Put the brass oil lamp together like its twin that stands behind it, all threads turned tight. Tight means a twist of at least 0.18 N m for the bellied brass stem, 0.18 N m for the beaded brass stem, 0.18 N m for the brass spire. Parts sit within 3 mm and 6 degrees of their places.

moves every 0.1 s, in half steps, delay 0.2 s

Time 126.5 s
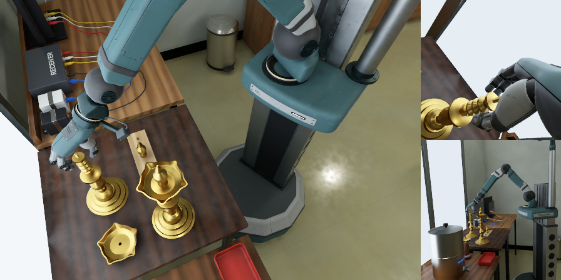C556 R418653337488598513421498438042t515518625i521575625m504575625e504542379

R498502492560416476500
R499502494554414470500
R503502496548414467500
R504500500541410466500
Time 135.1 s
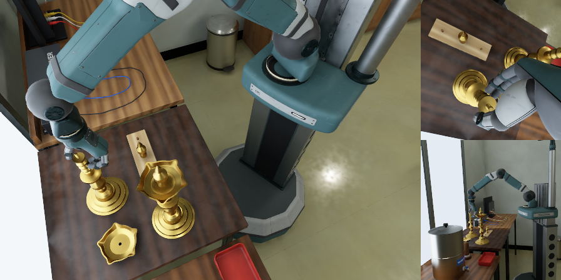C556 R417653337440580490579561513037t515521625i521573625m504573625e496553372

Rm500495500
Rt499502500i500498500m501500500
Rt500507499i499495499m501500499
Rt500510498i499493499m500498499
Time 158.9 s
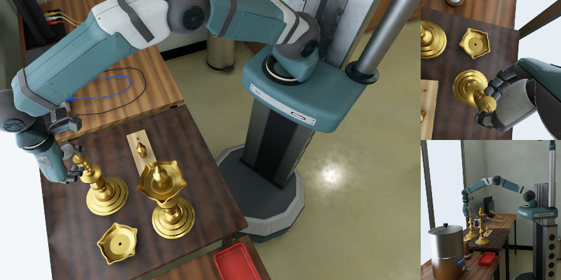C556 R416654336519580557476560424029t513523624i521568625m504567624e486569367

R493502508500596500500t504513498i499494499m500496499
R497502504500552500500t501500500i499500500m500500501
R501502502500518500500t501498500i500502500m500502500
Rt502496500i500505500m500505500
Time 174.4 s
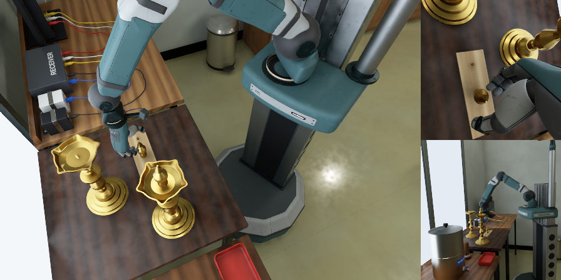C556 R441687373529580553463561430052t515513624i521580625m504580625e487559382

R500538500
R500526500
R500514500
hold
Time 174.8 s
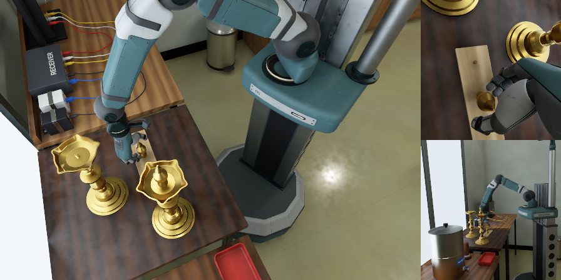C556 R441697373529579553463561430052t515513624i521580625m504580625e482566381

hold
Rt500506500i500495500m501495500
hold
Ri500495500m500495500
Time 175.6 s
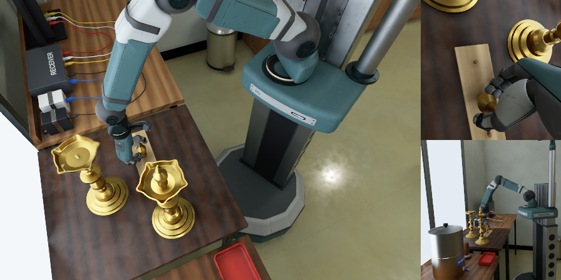C556 R441699373529580553463560430038t515520624i521573625m504573625e482567381

Rt500504500i500495500m500495500
Rt500501500i500495500m500495500
Rt500501500i500499500m500499500
Rt501506499i500496499m500499499
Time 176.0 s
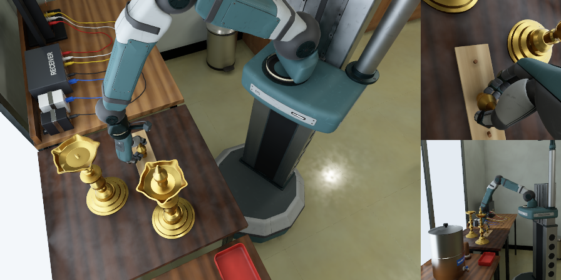C556 R441699373529580553462560430029t515524624i521568626m504567626e482567381

Rt501512497i500494498m500497498
Rt501512497i500492498m500496498
Rt500511497i500491497m500494498
Rt500510498
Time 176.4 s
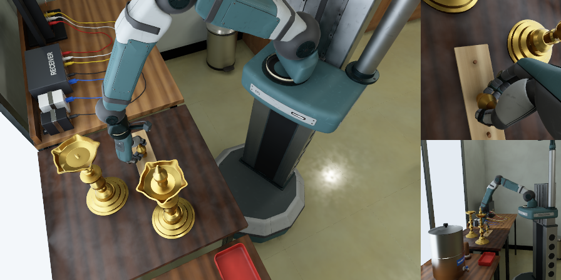C556 R441699373529580553462560430025t515527624i521567625m504567625e482567381

Ri499491498
hold
R500494500
R500466500
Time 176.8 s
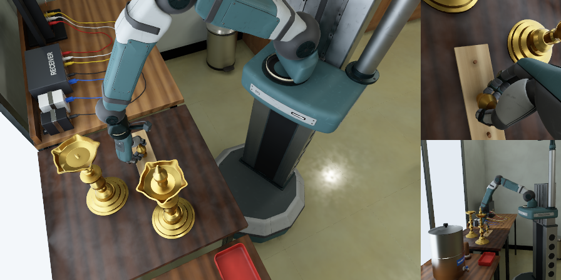C556 R441699373529580553463560430025t515527624i521566625m504566625e482567381

R500434500
R500408500
R502394499
R499388498
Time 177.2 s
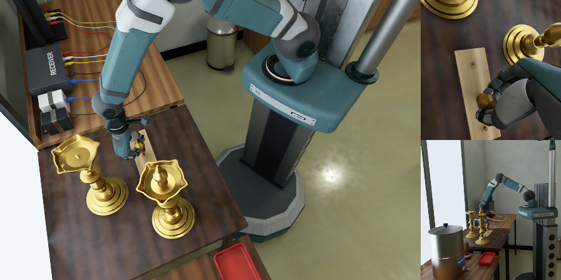C556 R441690373529580553462560430025t515527624i521566625m504566625e484562382

R500388500
R500388500
R500390500500500500500
R499390498
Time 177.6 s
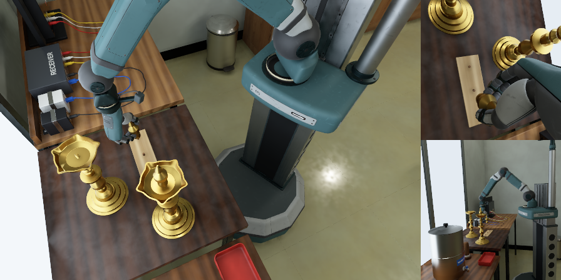C556 R441667373528580553462560430025t515527624i521566625m504566625e495549385

R499390498
R496390493501494497500
R490394485501488497500
R482416471500478500500
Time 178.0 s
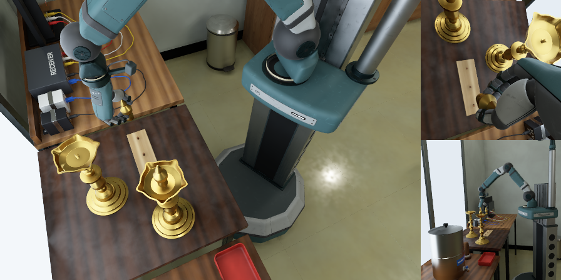C556 R441644373528580553463560429025t515527624i521566625m504566625e506539388

R474442457500470500500
R470468450500464500500
R469488448500462500500
R469500448500462500500
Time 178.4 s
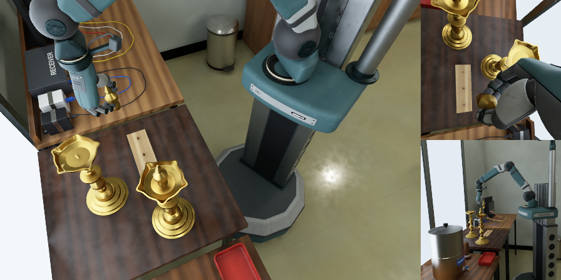C556 R437628366518580557476560424025t515527624i521566625m504566625e510537387

R469504448500462500500
R469506448500462500500
R469506448500462500500
R468506447500462500500
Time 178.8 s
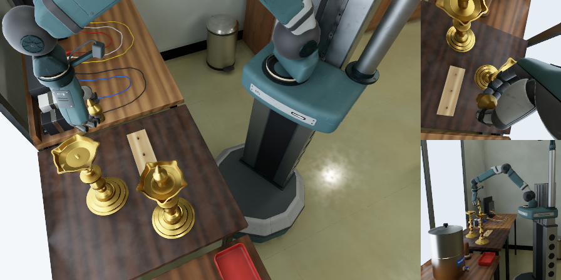C556 R429628355502580560498560420025t515527624i521566625m504566625e504542381

R468506447500462500500
R468506447500462500500
R470508450500466500500
R477518462500474500500
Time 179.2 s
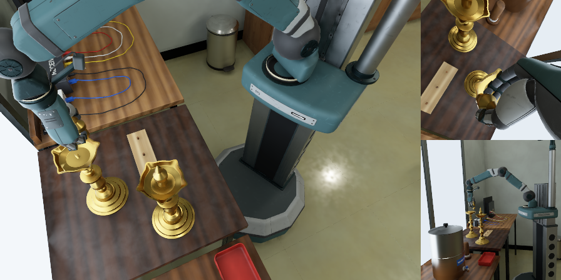C556 R422629344485580558520560423025t515527624i521566625m504566625e499549375

R485528476498482501500
R492520490
R498506497
R502498499500500500500
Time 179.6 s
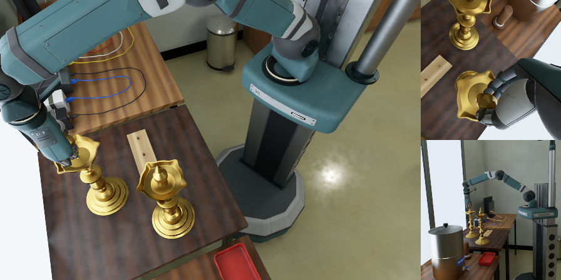C556 R417634337475580555533560428025t515527624i521566625m504566625e494556369

hold
R500500500
R503506501
R504512500499500503500
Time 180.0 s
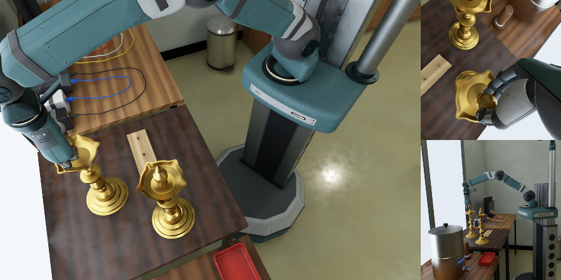C556 R417634336475580555534560428025t515527624i521566625m504566625e494557369

R504514500
R502512499
R500512500
R500512500
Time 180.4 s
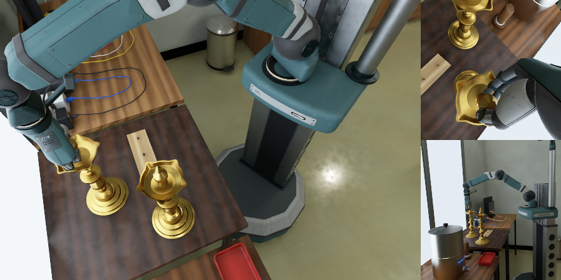C556 R418636336474580554533560427025t515527624i521566625m504566625e494556369

hold
hold
hold
hold
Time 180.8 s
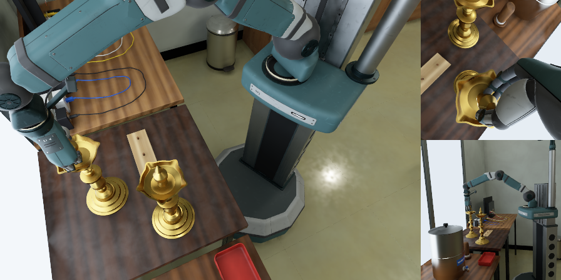C556 R417638337474580554533560427025t515526624i521566625m504566625e494557369

R497500495500544500500
R492500493499590498500
R488498495499612498500t502510498i500493498m501496499
R487498498499614498500
R487498501499614498500
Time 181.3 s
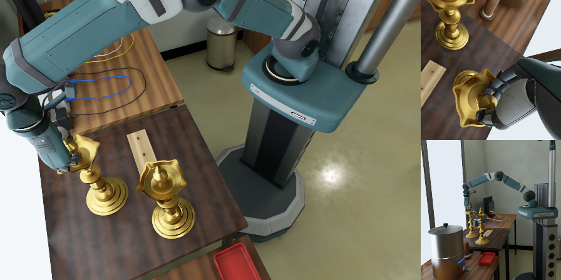C556 R417638336492580559509560420025t514526624i521566625m504566625e492560369

R489498504499614498500t502509498m500496499
R490498506499612498500
R490498508501612497500
R493498508501612497500
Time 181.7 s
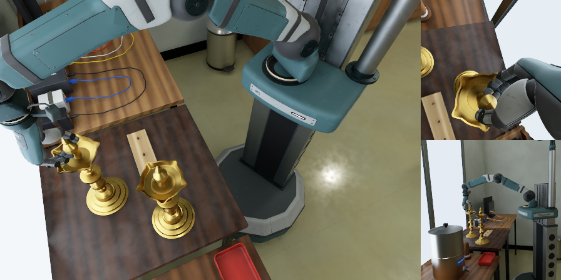C556 R417638336538580546448560438026t515526624i521566625m505567625e488564370

R494498510500614500500
R497498511500612500500
R501498511501612497500
R504498511501612497500
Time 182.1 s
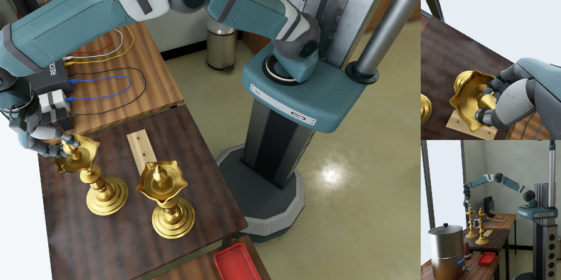C556 R416638336560580503420560495026t515526624i521566625m504567625e488561374

R506498510499614498500
R508498510500614500500
R511498508500612500500
R512498505501612497500
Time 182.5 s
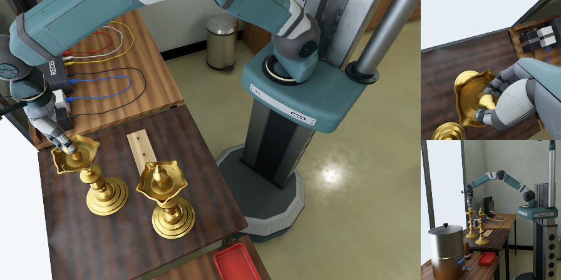C556 R416638337543580458442560555025t516526624i521566625m504567625e492554377

R513498502501612497500
R513498499500612500500t500507499
R514498497500612500500
R513498495500612500500
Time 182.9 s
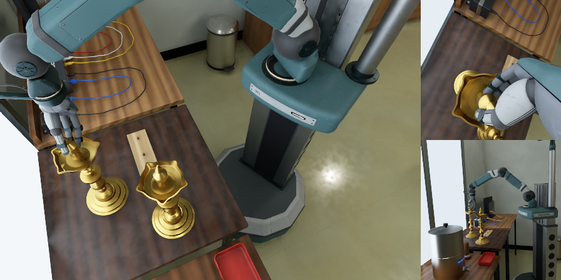C556 R416638337500580440501560580025t516527624i521566625m504567625e497549378

R511500491500606500500t500506499i499494499m500496499
R508500493500570500500t500502500i500498500m500499500
R504500495500530500500t500499500i500501500m500501500
Rt500497500i500503500m500503500
